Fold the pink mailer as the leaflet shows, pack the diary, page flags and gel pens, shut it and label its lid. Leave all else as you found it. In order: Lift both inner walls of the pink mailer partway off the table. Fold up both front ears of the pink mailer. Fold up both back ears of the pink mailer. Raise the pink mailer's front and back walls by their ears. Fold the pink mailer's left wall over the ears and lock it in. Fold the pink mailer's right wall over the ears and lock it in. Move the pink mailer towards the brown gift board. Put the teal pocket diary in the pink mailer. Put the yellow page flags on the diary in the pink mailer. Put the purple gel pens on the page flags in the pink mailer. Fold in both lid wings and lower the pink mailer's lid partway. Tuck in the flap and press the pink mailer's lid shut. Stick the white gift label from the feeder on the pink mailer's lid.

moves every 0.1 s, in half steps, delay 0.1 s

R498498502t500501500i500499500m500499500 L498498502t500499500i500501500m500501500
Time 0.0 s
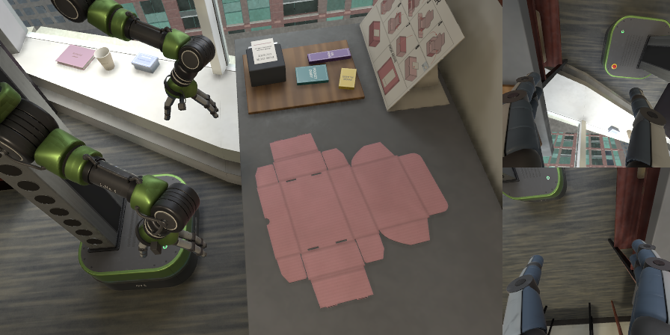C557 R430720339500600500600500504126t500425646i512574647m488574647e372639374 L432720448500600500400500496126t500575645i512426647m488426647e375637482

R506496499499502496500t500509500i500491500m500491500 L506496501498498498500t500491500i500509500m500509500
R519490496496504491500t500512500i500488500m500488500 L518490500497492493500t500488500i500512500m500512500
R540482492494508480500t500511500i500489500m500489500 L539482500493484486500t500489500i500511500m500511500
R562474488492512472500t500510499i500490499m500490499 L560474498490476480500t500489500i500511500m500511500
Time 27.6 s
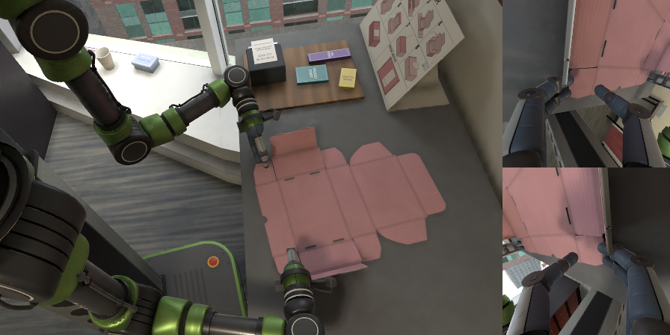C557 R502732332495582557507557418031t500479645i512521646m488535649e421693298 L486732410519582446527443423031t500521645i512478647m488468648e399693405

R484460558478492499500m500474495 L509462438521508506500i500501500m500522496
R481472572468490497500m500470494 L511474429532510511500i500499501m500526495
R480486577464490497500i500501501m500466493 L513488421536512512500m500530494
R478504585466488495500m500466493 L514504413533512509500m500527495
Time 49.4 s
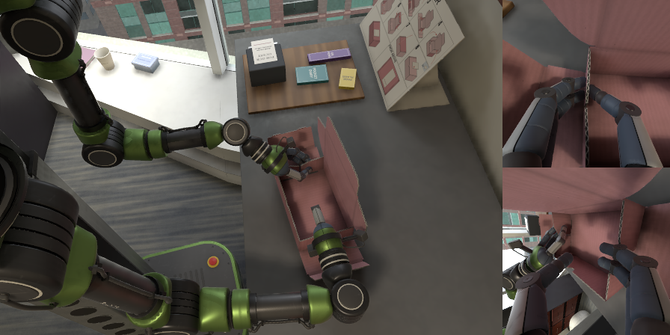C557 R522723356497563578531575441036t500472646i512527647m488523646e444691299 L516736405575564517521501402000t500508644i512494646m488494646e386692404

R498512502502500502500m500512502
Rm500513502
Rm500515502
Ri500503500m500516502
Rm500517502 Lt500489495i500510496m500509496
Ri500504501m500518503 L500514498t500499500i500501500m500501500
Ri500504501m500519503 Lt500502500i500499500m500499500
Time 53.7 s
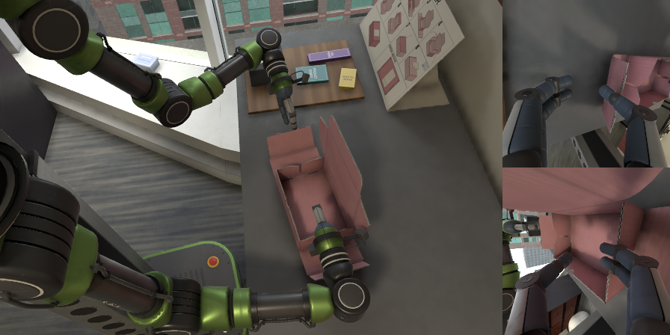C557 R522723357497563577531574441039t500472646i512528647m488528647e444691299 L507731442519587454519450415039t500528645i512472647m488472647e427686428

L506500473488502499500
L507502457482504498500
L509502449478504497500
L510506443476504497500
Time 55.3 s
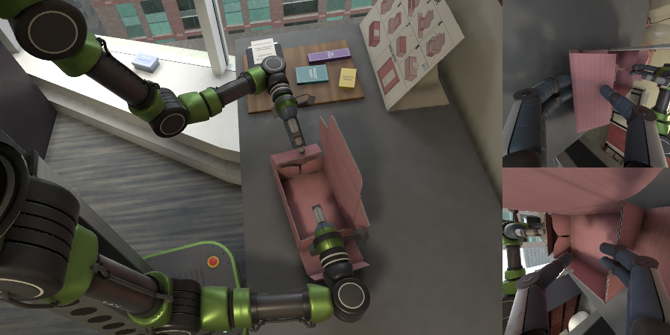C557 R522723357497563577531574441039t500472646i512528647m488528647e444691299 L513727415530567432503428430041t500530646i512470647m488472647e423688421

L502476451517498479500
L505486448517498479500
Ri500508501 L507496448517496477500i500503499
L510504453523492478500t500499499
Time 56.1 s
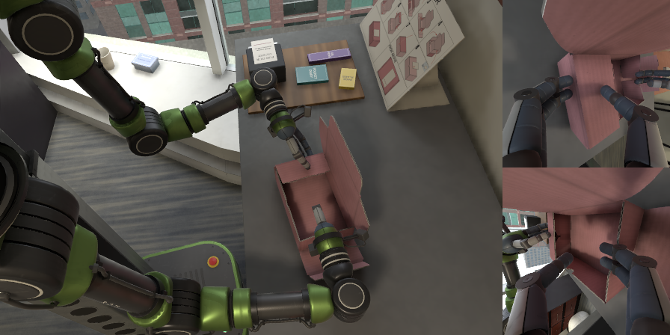C557 R522723357497563578531574441039t500472646i512527647m488528647e444691299 L517726403550574455495450413040t500530645i512473646m488472647e410692410

L522514492541478480500
L516514493541476482500
L508516491541476482500i500500501
L504518491541474482500
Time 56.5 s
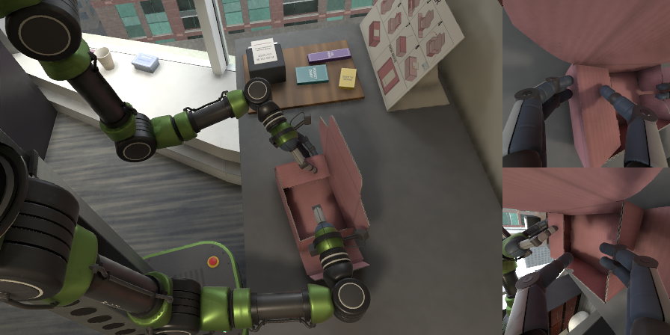C557 R522723357497563578531574441039t500472646i512528647m488528647e444691299 L520729403563576482504474404039t500529645i512473647m488472646e403693407

L504520493539474482500
L503522496539472482500i500499500
L502524502537470481500t500499500
L501524504535470481500
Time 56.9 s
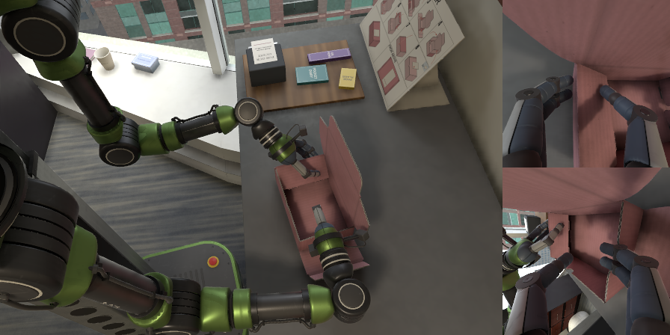C557 R522723356497563578531574441039t500472646i512528647m488528647e444691299 L520731403570571505516491402040t500529645i512473647m488472646e394693405

L503522505530474482500
L503516505521482486500
hold
hold
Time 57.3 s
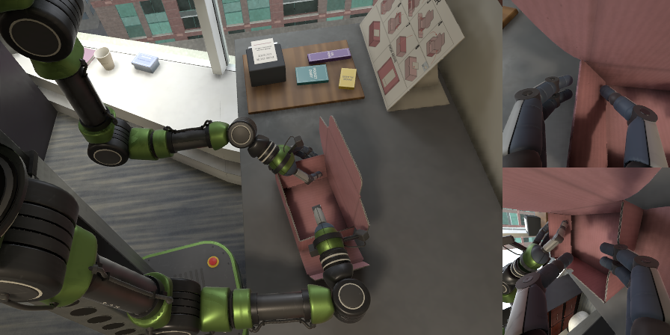C557 R522723356497563578531574441039t500472646i512528647m488528647e444691299 L521734404574563523527503404040t500529645i512472647m488472646e389692405

hold
Lt500499501
Ri500507501
Lt500500501i500506499m500504500
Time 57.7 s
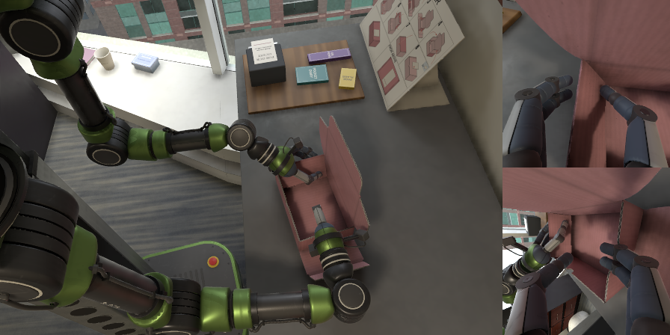C557 R522723356497563577531574441039t500472646i512528647m488528647e444691299 L521734404574563523527503404040t500529646i512472647m488472646e389692405

L502504502498502500500t500500499i500506500
L501504504
L501504506498504500500i500505500m500504500
L501504506498504500500i500505500m500504500
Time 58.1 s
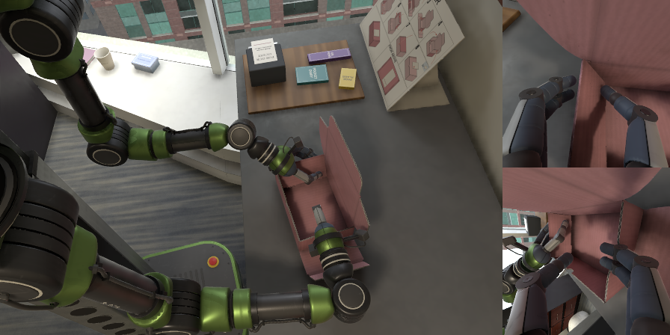C557 R522723356497563577531574441039t500472646i512528647m488528647e444691299 L521734404575563522526502404036t500530645i512478647m488476646e389692405

Ri500506501 L501504506498504500500t500500501i500505500m500504501
L501504506496504499500i500505500m500504500
L501504506i500505500m500504500
L503504505496504499500i500505500m500505500
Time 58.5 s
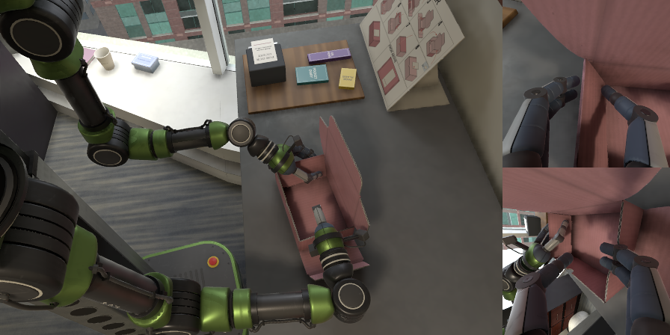C557 R522723356497563577531574441039t500472646i512528647m488527647e444691299 L521734405575563519524500403032t500531646i512484647m488481647e389693405

L503504505t500500499i500505500m500505500
L503502505498504500500i500505500m500505500
L501502504i500506500m500505500
Ri500506501 Li500501500m500505500
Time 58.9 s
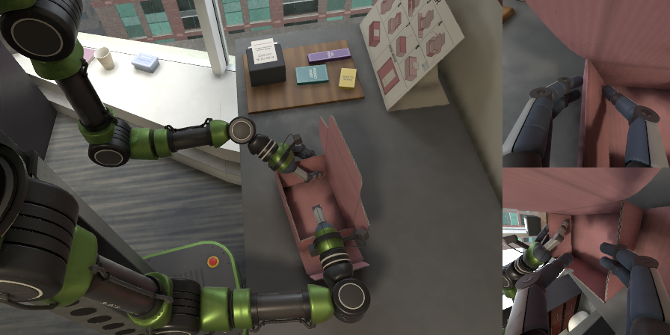C557 R522723356497563577531574441039t500472646i512528647m488527647e444691299 L521735406576563516522499402028t500533645i512489647m488487647e390693404

L500502500500500500500t500500501m500505500
Li500499499m500505500
Lt500496499i500505498m500503499
Lt500486496i500512495m500509495
L500506500t500477493i500517493m500515493
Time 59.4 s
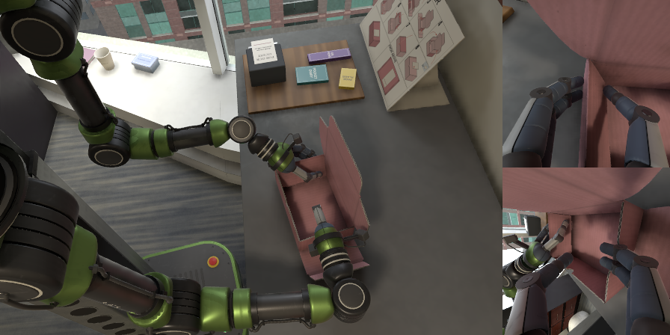C557 R522723356497563577531574441039t500472646i512528647m488527647e444691299 L521735406576563516522499403026t500533646i512489646m488489647e389693404

L500510498498502498500t500477493i500518492m500517492
Ri500506501 L498516498499502496500i500519492m500518492
L499520496499502496500t500481494
L499526496501500496500
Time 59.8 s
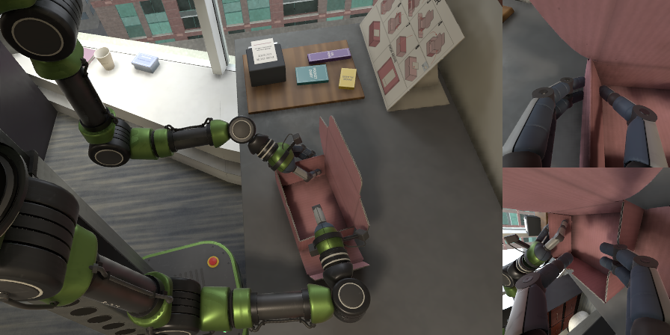C557 R522723357497563577531574441039t500472646i512528647m488527647e444691299 L521736406577561516522498402017t500526644i512492646m488492645e389692404

L499530494501500496500
Rm500520502 L499534494t500481493m500515493
Ri500505500 L497536493500500498500
Ri500504500 L497536493
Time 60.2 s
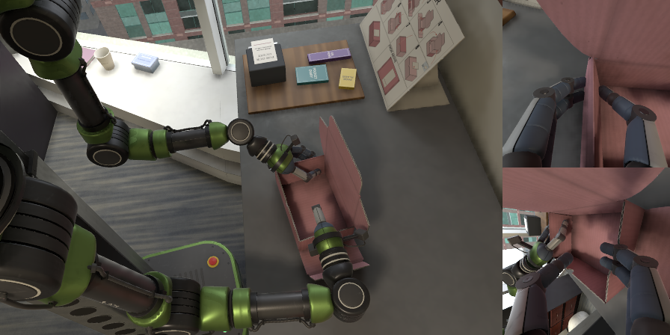C557 R522723357497563578531574441040t500472646i512529647m488528647e445690299 L521736406579559517522498403014t500524643i512493645m488493645e389692404

hold
L498534491
hold
hold
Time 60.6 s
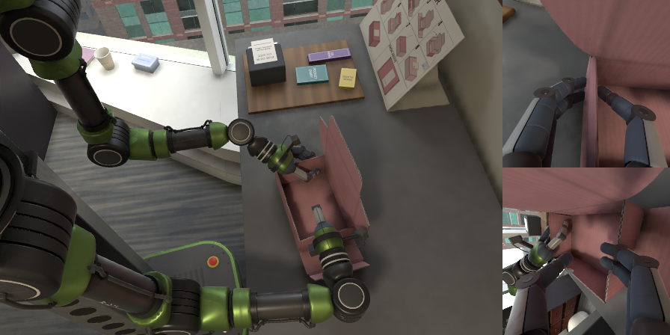C557 R522723357497563578531574441039t500472646i512529647m488528647e445690299 L521737406578560517523498403012t500522643i512494645m488493645e389692404

Ri500503500
hold
hold
L498532491503502495500
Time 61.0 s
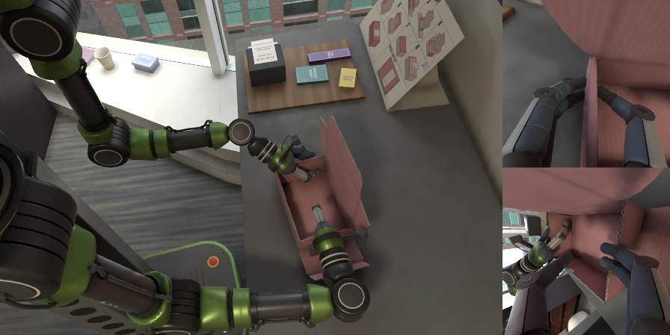C557 R522723357497563578531574441039t500472646i512528646m488528647e445690299 L521737406578560517523498403011t500521643i512494645m488494645e389693404

Ri500503501
Rm500520501 L498534489504502493500
Ri500502501 L498536489504502491500
hold
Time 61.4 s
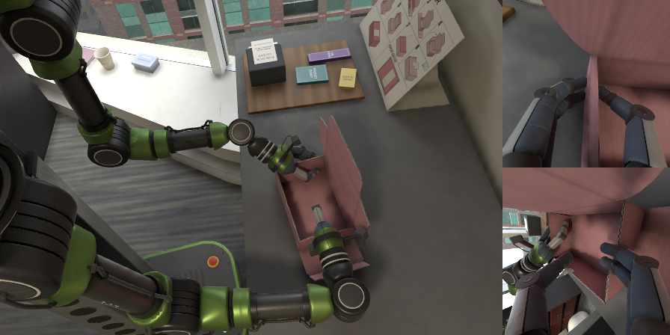C557 R522723357497563578531574441039t500472646i512528647m488528647e445690299 L521737407578560517523498403008t500520642i512495645m488494644e389693404

hold
hold
hold
Ri500502500m500520501 L499530487504498499500t500489496i500513494m500512495
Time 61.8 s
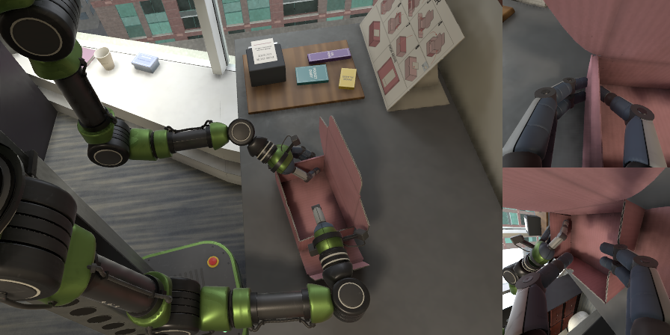C557 R522723357497563578531574441039t500472646i512528647m488527647e445690299 L521738407579559517522498402008t500520642i512495645m488495644e389693404

L500526490504496503500t500492497i500511495m500510496
L500522490503496507500t500494498i500510496m500508497
L502518492504494509500t500495499i500509496
L502512492504494511500t500496500i500508497m500507498
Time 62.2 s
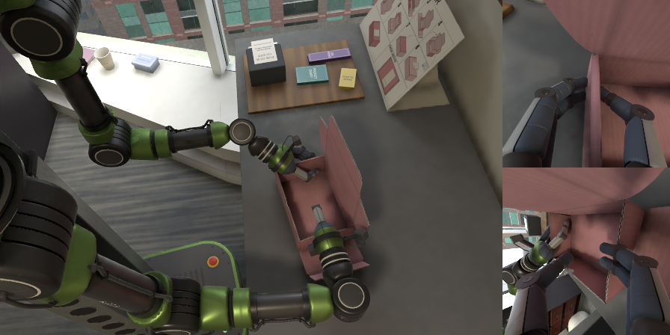C557 R522723357497563578531574441039t500472646i512528647m488527647e445691299 L521738407576563518523499403008t500520642i512495645m488495644e390693404

L503508495505492513500t500497500m500506498
L503506495505492515500i500507497
L503504496503492515500t500497499
R494516499m500521501 L503508496503494507500
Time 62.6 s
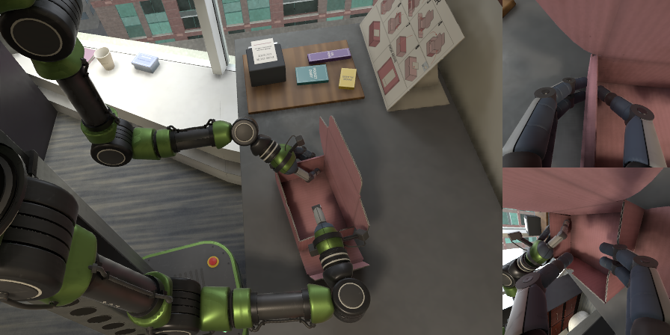C557 R522723356497563578531574441039t500472646i512527647m488527647e444691299 L521738407571567521526503404009t500521643i512495645m488494645e392693405

L502512498505496497500
L500518498504498489500t500498500i500507498
L500520498505500487500m500506498
L501524496505500487500m500505498
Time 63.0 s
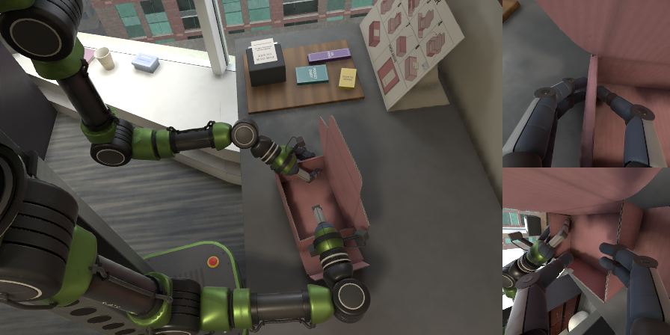C557 R522723356497563578531574441039t500472646i512527647m488527646e445690299 L521738407573564523528503404010t500522643i512495645m488495645e391693405

L499528496505500485500
Rm500522502 L499532496506500481500
L499536496506500479500
L499536496506502479500t500495499i500509497m500507498
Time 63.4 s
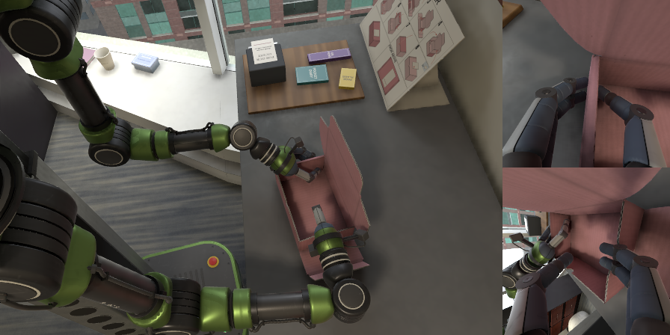C557 R522723356497563578531574441039t500472646i512527647m488528647e445690299 L522738407575561525529504404007t500520643i512496645m488496644e390692405

Ri500503500 L497536495
Lm500507499
Lt500494498i500508497
Lm500506498
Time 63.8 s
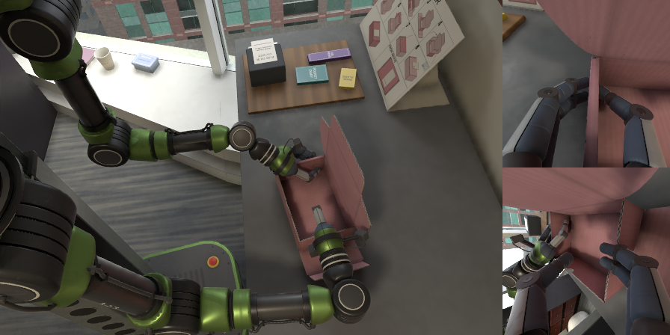C557 R522723356497563578531574441039t500472646i512528646m488528647e445690299 L522737408576559526526508404005t500521643i512498645m488499645e390693405

Ri500503501 Li500509497
L498538489492496488500t500487496i500513494m500510495
L498536489491496492500t500483493i500516492m500513493
Rm500521501 L500534490492494498500t500482493m500513493
L500530492494496501500t500482493i500516492m500513493
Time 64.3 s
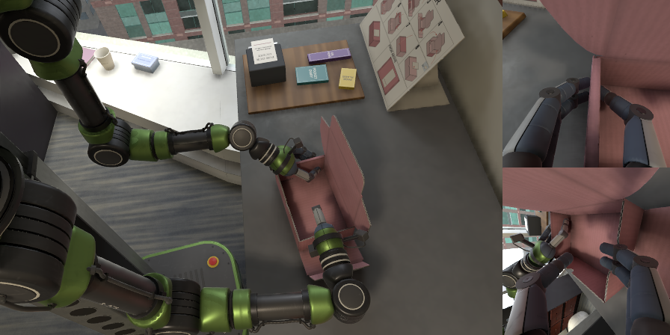C557 R522723356497563578531574441039t500472646i512528647m488528647e445690299 L521738408574563525529503404003t500520643i512499645m488499644e390693405

L502526492501500504500m500514493
L501524494502500509500
L501522496501498515500
L503520496501498516500
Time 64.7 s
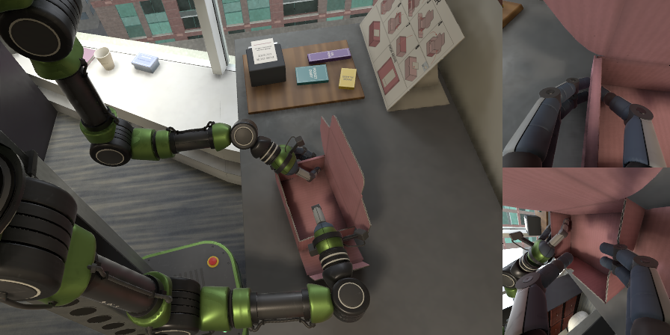C557 R522723357497563578531574441039t500472646i512528647m488528647e445691299 L522738408572565525529504404003t500519643i512499645m488499645e391693405

L502518498500498518500
L502516498498498520500
L502514498498498520500
L504514499497498522500
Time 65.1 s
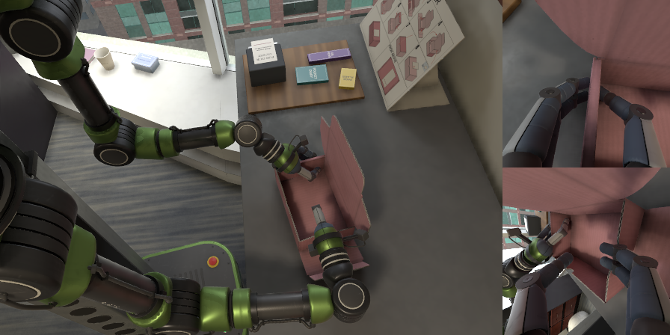C557 R522723356497563578531574441039t500472646i512528647m488528647e445691299 L522738408566571525530506405003t500519643i512499645m488499645e394693405

L504512501498498518500
hold
L502514500500500508500
Ri500504500
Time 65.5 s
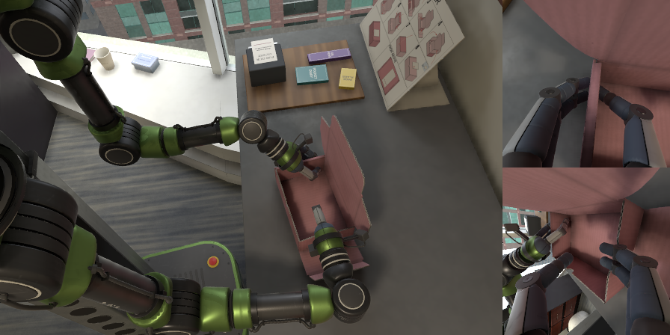C557 R522723356497563578531574441039t500472646i512527647m488528647e444691299 L522738408561575525530507405003t500519643i512499645m488499645e397693405

hold
hold
L500512500502500498500t500485495i500515493m500514493
L500510500503500495500t500487496i500513494m500512494
L500510498504500491500t500489497i500512495m500510495
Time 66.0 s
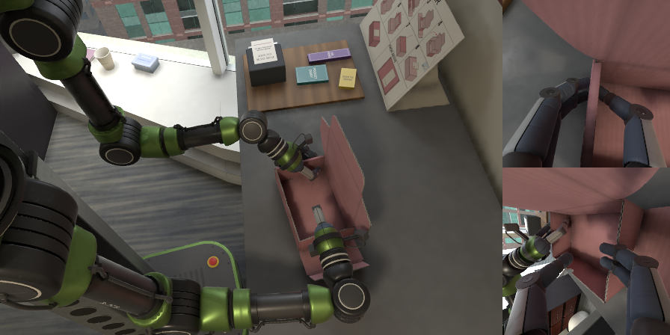C557 R522723356497563578531574441039t500472646i512527646m488528647e444691299 L522738408562574525530507405003t500519643i512499646m488499645e396693405

Ri500504501m500521501 L500512498502500488500t500490497i500511495m500509495
L500514498503500486500t500491498i500510495m500509496
L500518500503500486500t500492498m500508496
L500522498505500487500t500493498
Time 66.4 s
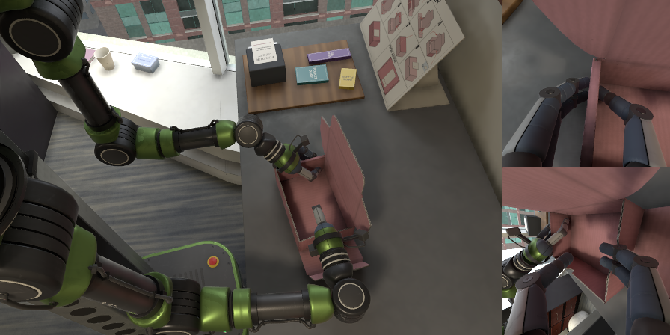C557 R522723356497563578531574441039t500472646i512527647m488528647e444691299 L522738408568568526530506405004t500520643i512499646m488498645e393693405

L500526500505500487500i500509496
L500528498505500487500m500507497
Ri500504501 L500530500503500486500
L498534498505500487500
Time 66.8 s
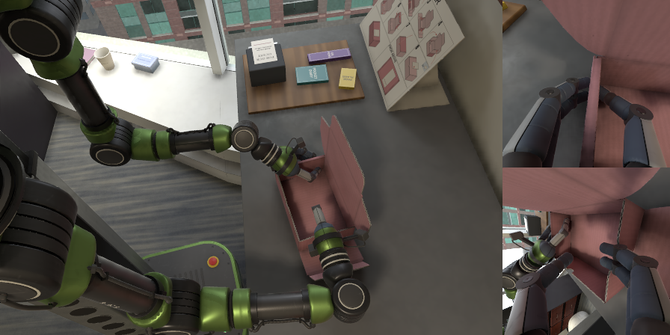C557 R522723356497563578531574441039t500472646i512528647m488528647e445690299 L522738408572563527531506405004t500520643i512499646m488498645e391693405

L498538500506500483500t500494499
hold
Li500508496
R504502501500500500500 L504502501500500500500
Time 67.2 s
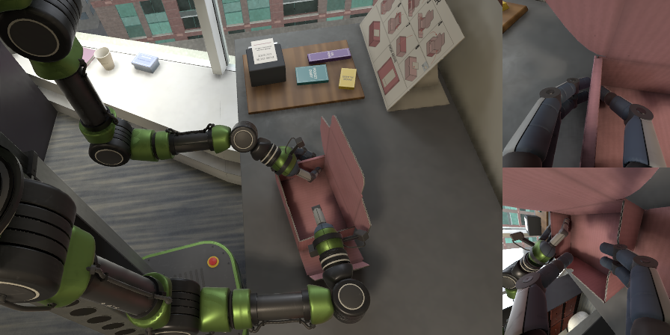C557 R522723356497563578531574441039t500472646i512528647m488528647e445690299 L522738408573562528531507405004t500521644i512499646m488499645e391693405

R504502503 L504504499
Rm500520501
Ri500504500m500515501
Rm500510500
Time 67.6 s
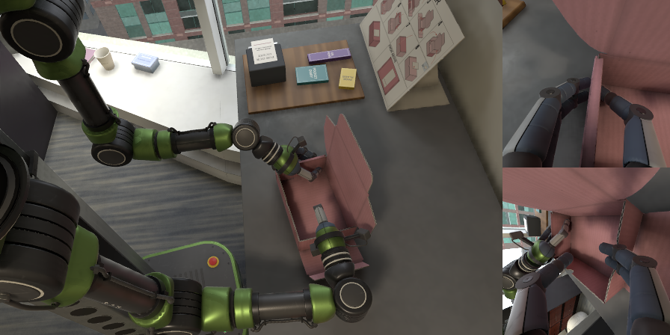C557 R523722357498564577532574440043t500472646i512527647m488537648e445691299 L522738408571565527531505405005t500521644i512500645m488499645e391693405

Rm500507500
Rm500505500
Rm500503501
R492514500501500504500m500502501 L502504500502500500500
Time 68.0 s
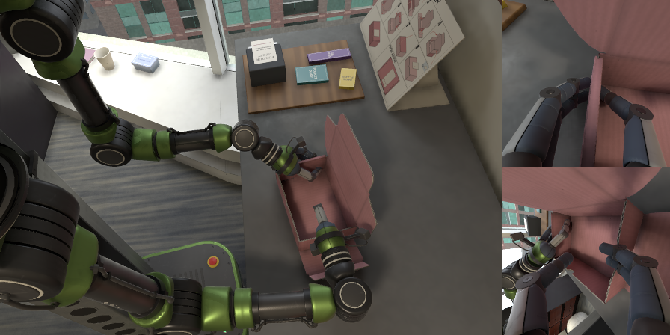C557 R523722356498563577532574441043t500472646i512527646m488537648e445691299 L522738408572564527531505405005t500521644i512499645m488499645e391693405

R492518500503500507500m500500501 L502504500503500507500
R490524500i500506501m500499500 L502504498504500511500
R488526499502500509500m500500499 L502504498503498513500
R488524499i500510502m500502500 L502508500505498507500
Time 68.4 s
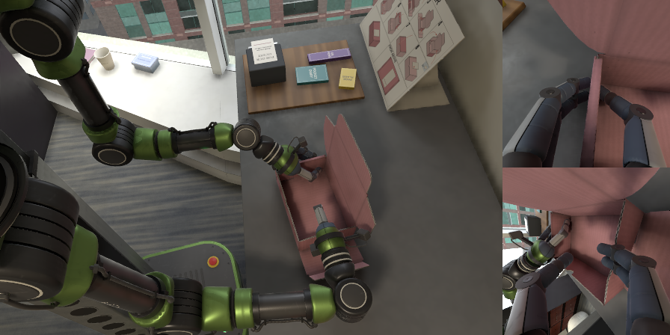C557 R523723357497563578531574441036t500472646i512522646m488527647e445690299 L522738408568567528531508405005t500521644i512499646m488499645e393693405

Ri500512502 L502512500504498501500
Ri500514502m500510502 L500518500506498493500
Ri500516502m500513502 L500522500505500487500
Ri500517503m500515503 L500524500505500485500
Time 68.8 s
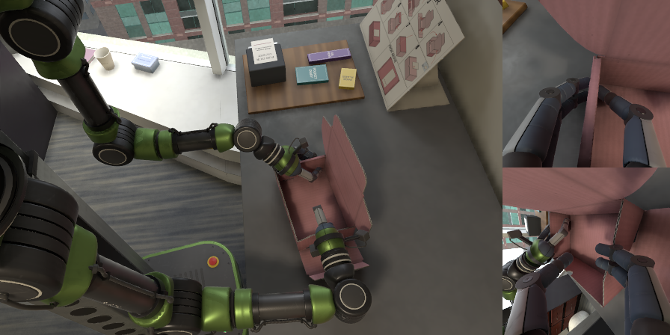C557 R523723357496563578531575441033t500472646i512522645m488521645e445690299 L522738408570565530532509406004t500521644i512499645m488499645e392693405

Ri500518503m500516503 L500528500503500484500
Ri500518502m500518503 L500532500506500483500
Ri500518502m500519503 L498536500506500481500
Rm500520502 L498536500506502481500
